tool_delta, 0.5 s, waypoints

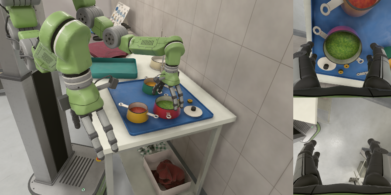R -112 374 397, 14 99 -2, 59 -10 -80, 126, tips 18 -74 147, 18 74 147, -18 74 147, -18 -74 147. L 128 522 818, 0 100 0, -58 0 81, 126, tips 18 79 144, 18 -79 144, -18 -79 144, -18 79 144. Base. Camera 602, 3 53 84, 100 -6 0

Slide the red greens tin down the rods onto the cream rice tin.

R500500500500500500500 L491501516500500498500t500494503i500504503m500505503r500494503 B500500500
